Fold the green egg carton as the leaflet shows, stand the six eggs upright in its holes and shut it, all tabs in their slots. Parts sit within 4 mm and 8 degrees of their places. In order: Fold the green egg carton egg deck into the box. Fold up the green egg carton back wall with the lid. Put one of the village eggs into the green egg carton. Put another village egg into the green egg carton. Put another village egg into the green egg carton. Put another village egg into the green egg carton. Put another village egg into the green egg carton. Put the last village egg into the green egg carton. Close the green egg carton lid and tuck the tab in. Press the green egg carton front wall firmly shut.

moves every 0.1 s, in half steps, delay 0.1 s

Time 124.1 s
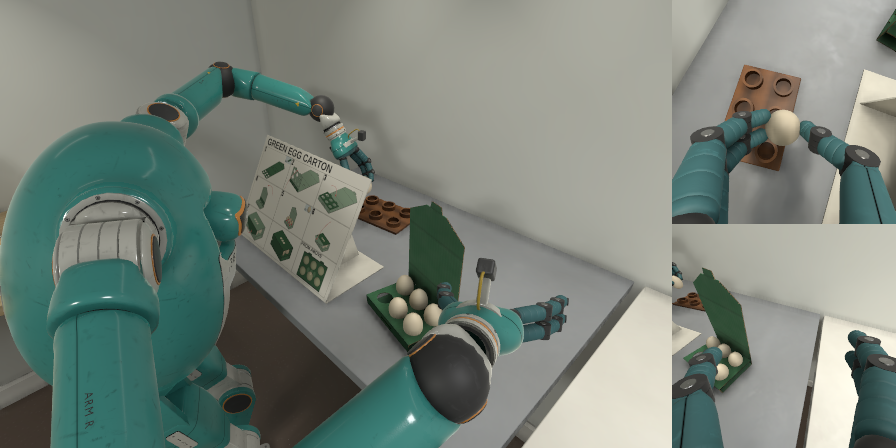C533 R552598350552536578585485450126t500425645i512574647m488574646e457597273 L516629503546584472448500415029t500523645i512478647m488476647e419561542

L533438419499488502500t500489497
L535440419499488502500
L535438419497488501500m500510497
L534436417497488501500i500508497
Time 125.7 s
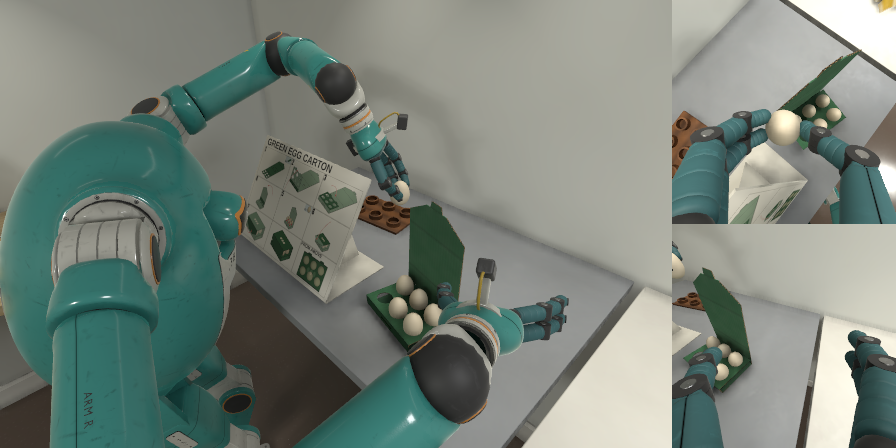C533 R552598350552536578585485450126t500425645i512574647m488574646e457597273 L527597423548587493477505403029t500523646i512479646m488476647e469540498

L472582449500490496500
L476598467495490496500
L482604480493490495500
L486606492493490495500
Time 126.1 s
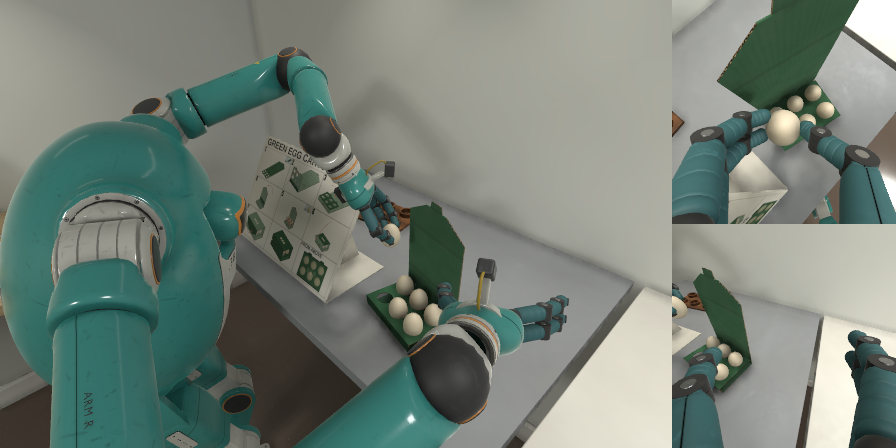C533 R552598350552536578585485450126t500425645i512574647m488574646e457597273 L522612413551586496484505402029t500523646i512479646m488476647e476547487

L488604498493492495500e514562492
L492594499493494497500
L494578500
L497546501
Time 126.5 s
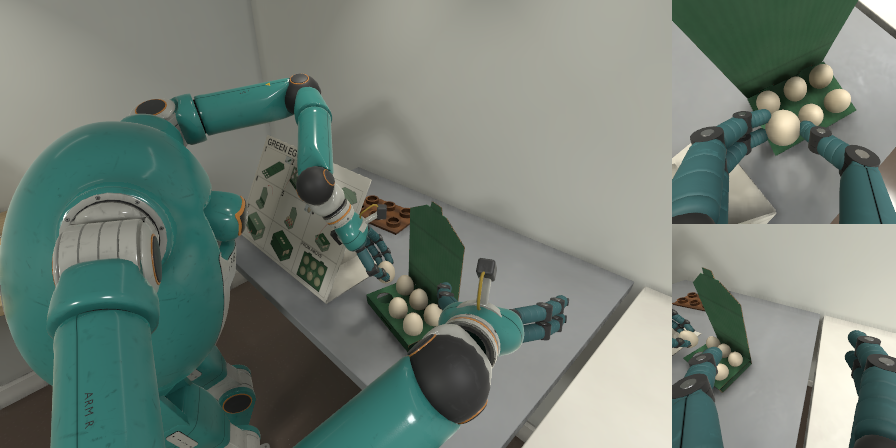C533 R552598350552536578585485450126t500425645i512574647m488574646e457597273 L519637412554584495490500400029t500523646i512479646m488476647e479561485

L500514500
hold
hold
L500516500
L500532500
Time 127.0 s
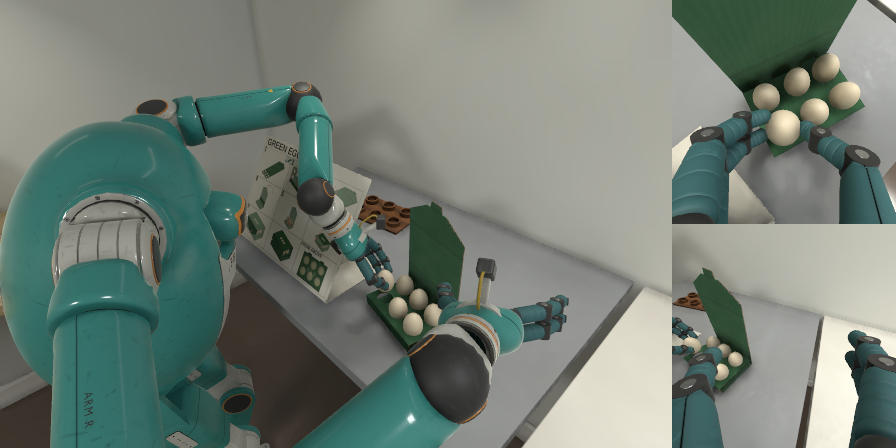C533 R552598350552536578585485450126t500425645i512574647m488574646e457597273 L519641412554584495490500400029t500523646i512479646m488476647e480566485

L500534500
L500524500
L500520500
L500520500
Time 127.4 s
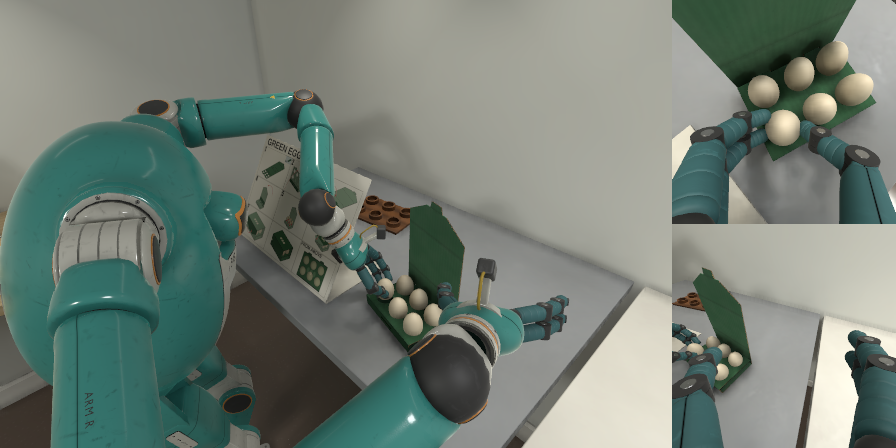C533 R552598350552536578585485450126t500425645i512574647m488574646e457597273 L519647412554584495490500400029t500523646i512479646m488476647e480570484

hold
hold
hold
L500502500t500494498i500504499m500506498
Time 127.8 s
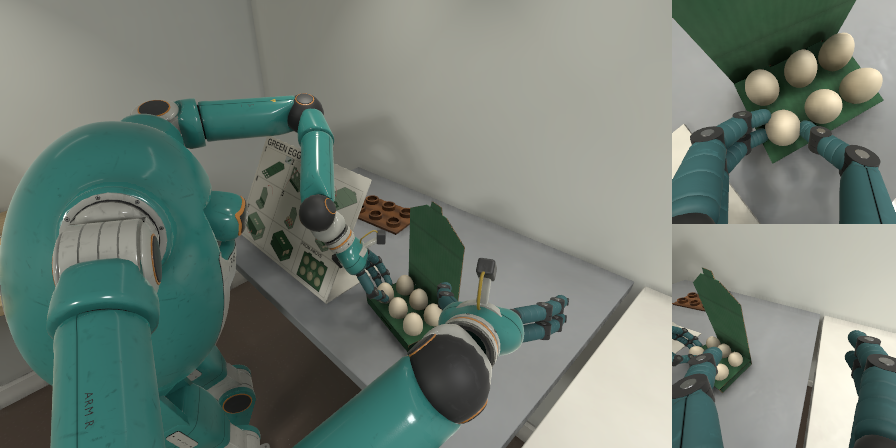C533 R552598350552536578585485450126t500425645i512574647m488574646e457597273 L519649412554584495490500400029t500523646i512479646m488476647e480572484

Lt500499500i500501500m500501500
Lt500502500i500498500m500498500
Lt500503500i500497500m500497500
Lt500504500i500496500m500496500
L500500500
Li500497500m500499500
hold
L497486501
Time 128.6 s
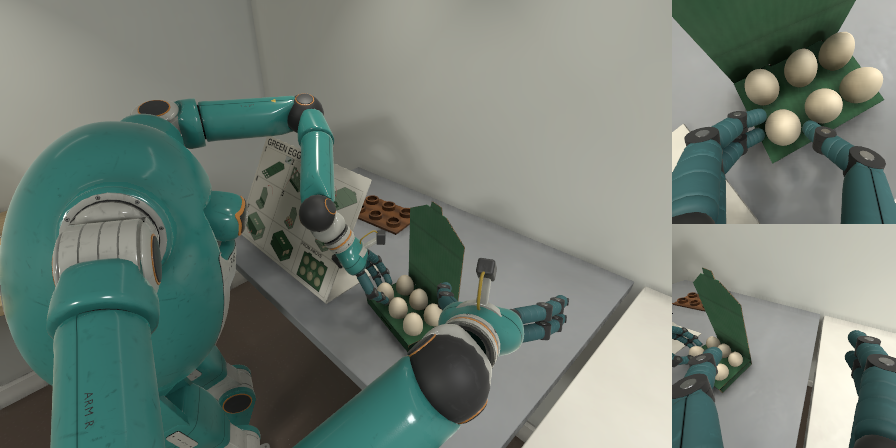C533 R552598350552536578585485450126t500425645i512574647m488574646e457597273 L519650412554584495490500400039t500528646i512473647m488472647e480572484

L496460500
L494438500e499454504
L492430499e497448503
L489422496e495446502
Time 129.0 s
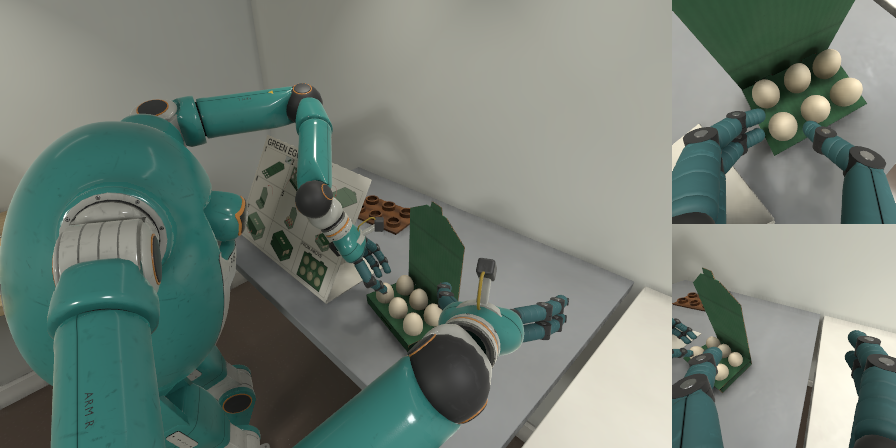C533 R552598350552536578585485450126t500425645i512574647m488574646e457597273 L518640412554584495490500400039t500529646i512473647m488472647e480567485

L486412492500498500500e493442502
L483406489e492438499
L481402488
L479400488
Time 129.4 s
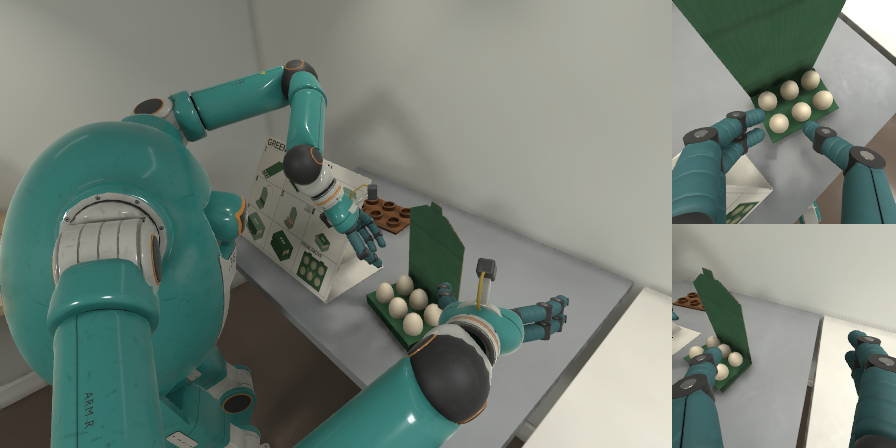C533 R552598350552536578585485450126t500425645i512574647m488574646e457597273 L514620410554584495491500400039t500529646i512473647m488472647e478554486

L481400488
L486426491
L493466495
hold
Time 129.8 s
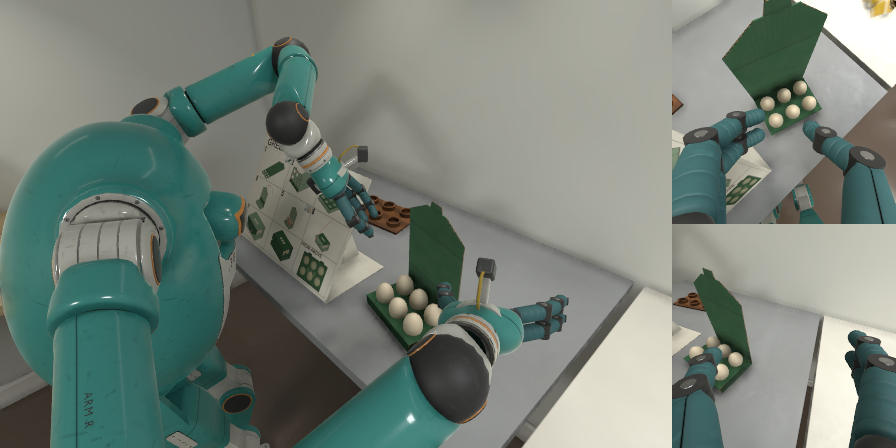C533 R552598350552536578585485450126t500425645i512574647m488574646e457597273 L511602408554584495491500400039t500529646i512473647m488472647e475542485

hold
hold
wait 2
B499498502
B496494506
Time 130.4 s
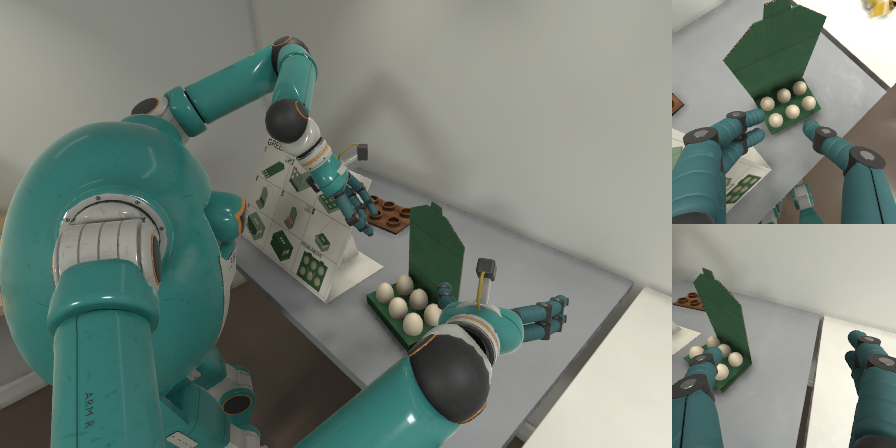C533 R552598350552536578585485450126t500425645i512574647m488574646e457597273 L511602408554584495491500400039t500529646i512473647m488472647e475541485

B494489510
B492484514
B490481518
B487477521
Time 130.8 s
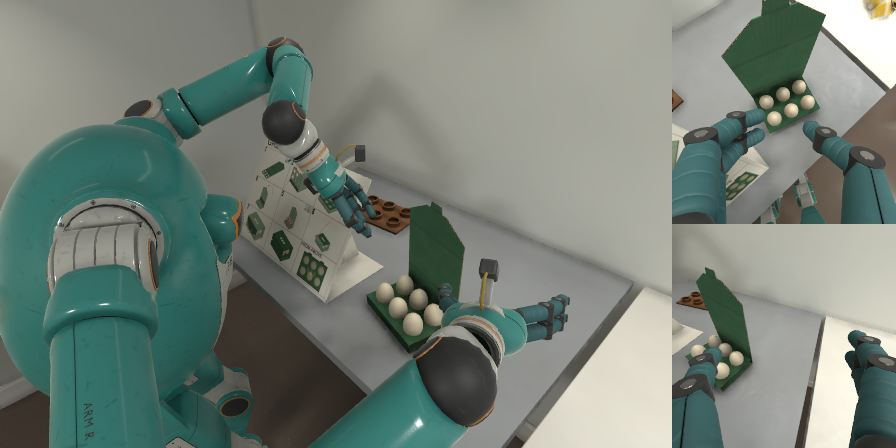C533 R552598350549536579587485453126t500425645i512574647m488574646e459597270 L509602406554584497494500400039t500529646i512473647m488472647e472541482

B486474525
B484471528
B483468530
B482466531
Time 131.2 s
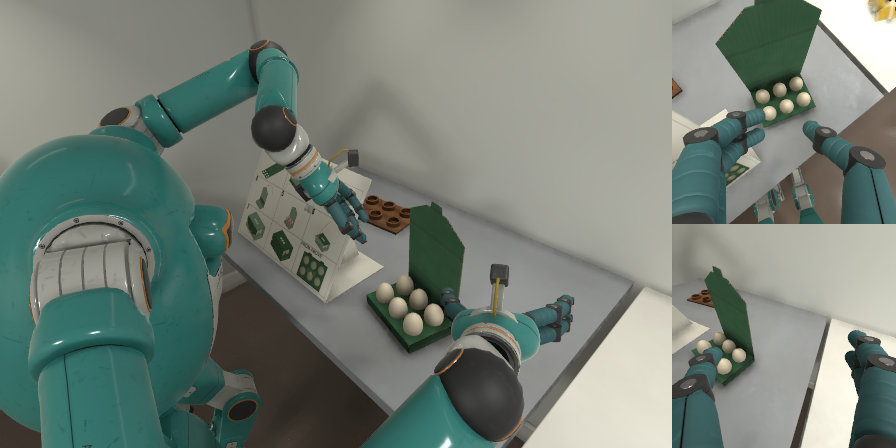C533 R553598348543536583590485459126t500425645i512574647m488574646e466597262 L506602401554584501501500400039t500529646i512473647m488472647e463541474

B481464533
B481463535
B481462535
B480462535
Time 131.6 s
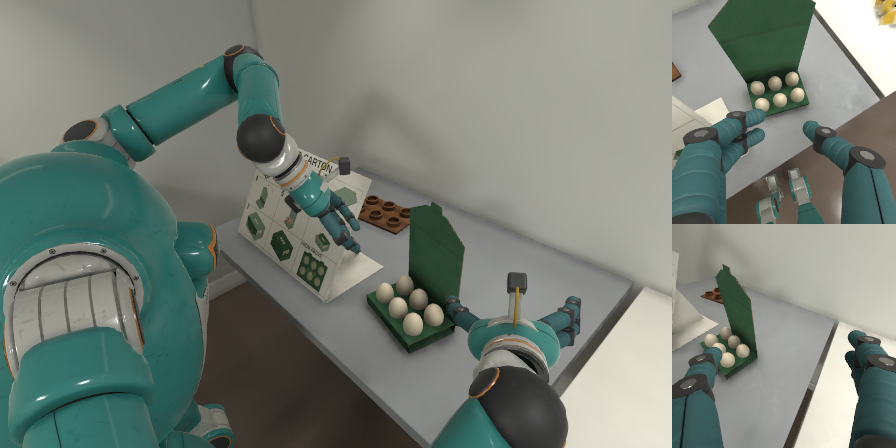C533 R555598346535536586594485469126t500425645i512574647m488574646e477597251 L502602394554584506511500401039t500529646i512473647m488472647e452541462

B480463535
B481464534
B482465533
B483467531
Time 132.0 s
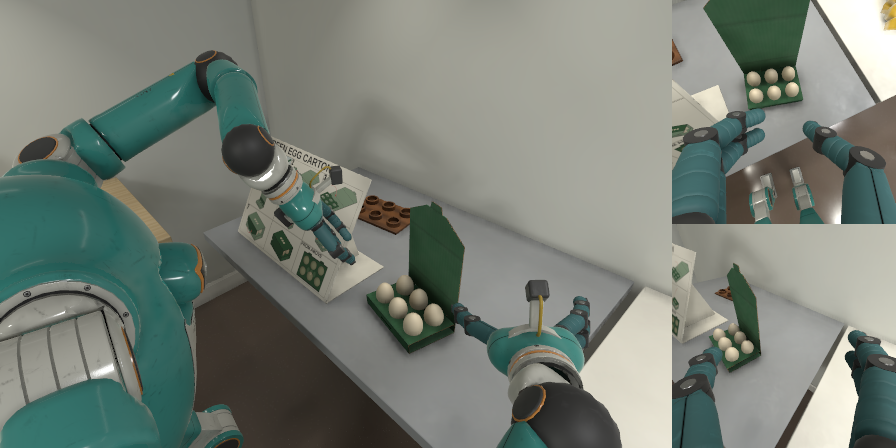C533 R556598344525536590597485479126t500425645i512574647m488574646e489597241 L499602386553584512522500402039t500529646i512473647m488472647e442541448

B484470528
B485472526
B487476523
B489480520
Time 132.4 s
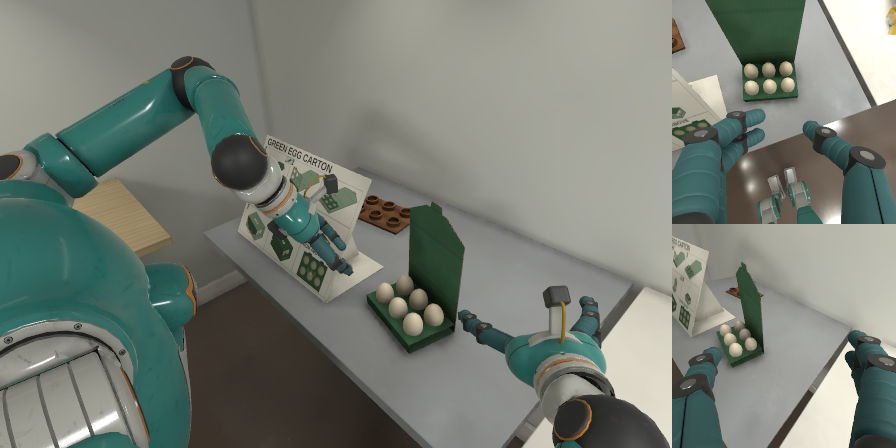C533 R558598342517536592598485488126t500425645i512574647m488574646e500597234 L497602379552584517531500405039t500529646i512473647m488472647e435541436

B491483516
B493487512
B495492507
B498496503
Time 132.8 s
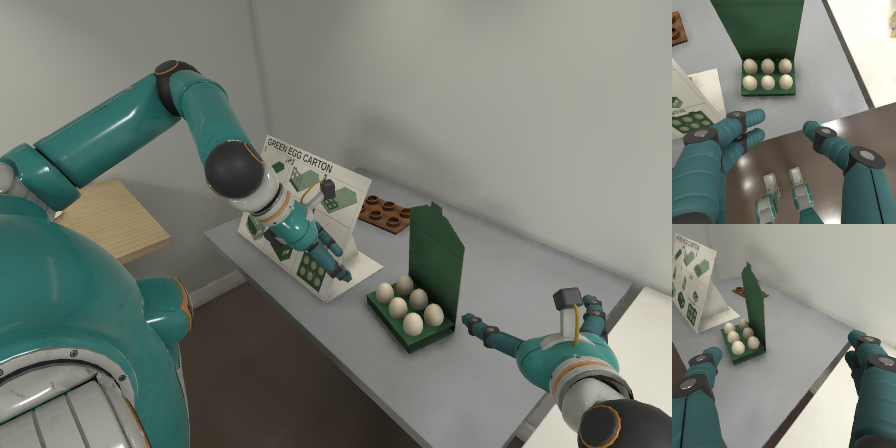C533 R559598341512536592599485493126t500425645i512574647m488574646e507597231 L497602375551584520536500407039t500529646i512473647m488472647e431541429

hold
hold
hold
hold
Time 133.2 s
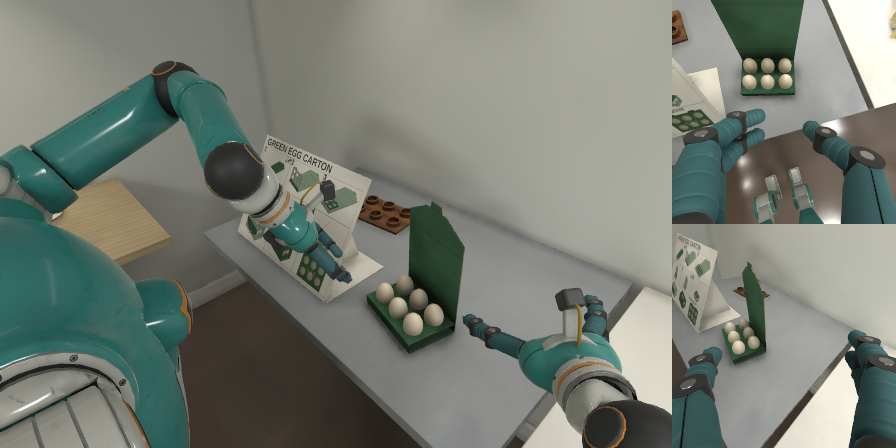C533 R559598341512536592599485493126t500425645i512574647m488574646e508597230 L497602375551584520536500407039t500529646i512473647m488472647e431541428

R494526517497492501500
R486554535495484502500
R483570549493480502500
R482578553493478502500
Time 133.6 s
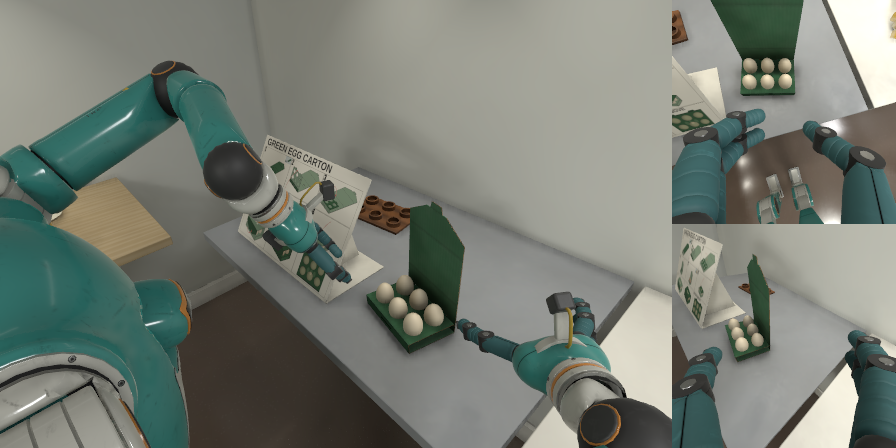C533 R558604345506538592599486499126t500425645i512574647m488574646e510600233 L496602375551584520536500407039t500529646i512473647m488472647e431541428

R479582556492476503500
R479582556492476503500
R479582556490476503500
R479582554490476503500
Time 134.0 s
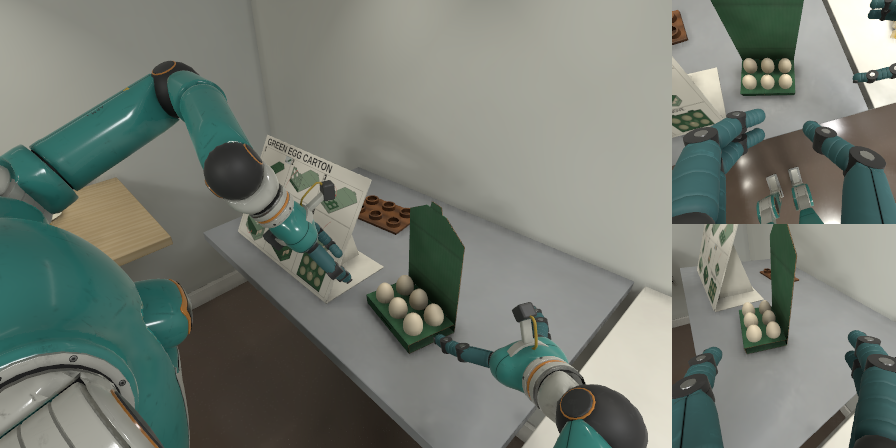C533 R553622357489543590598488518126t500425645i512574647m488574646e514609246 L497602375551584520536500407039t500529646i512473647m488472647e431541428

R479580554493476502500
R479578554493478502500
R481572549491480501500
R486560542493484502500
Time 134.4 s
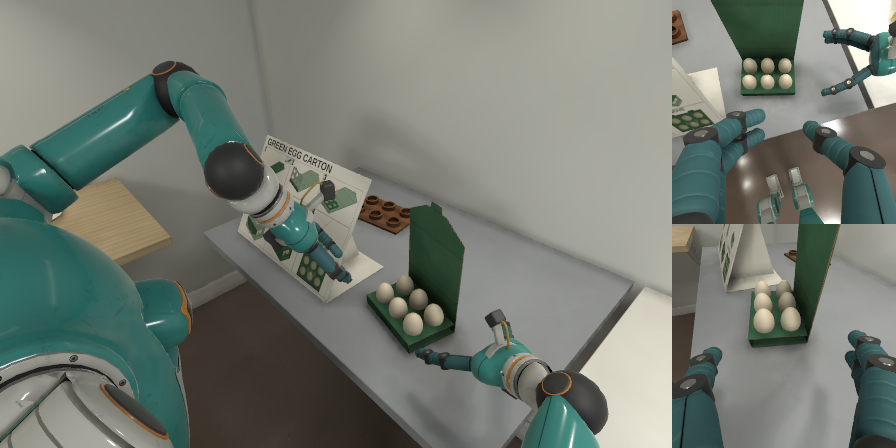C533 R548640369472547583593492536126t500425645i512574647m488574646e517616262 L497602375551584520536500407039t500529646i512473647m488472647e431541428

R491534524496490500500
hold
R501500498500500500500
hold
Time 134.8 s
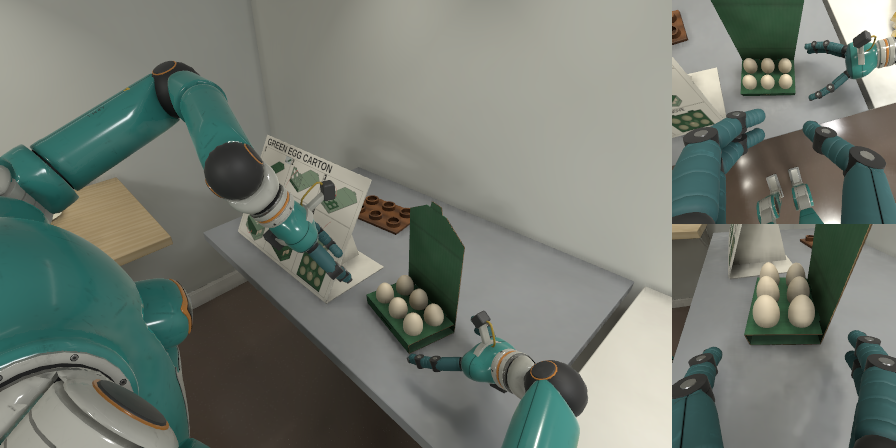C533 R546648375465550579589494544126t500425645i512574647m488574646e518619271 L497602375551584520536500407039t500529646i512473647m488472647e431541428

hold
hold
L498502499
L498504495495498502500
L493510491490496505500
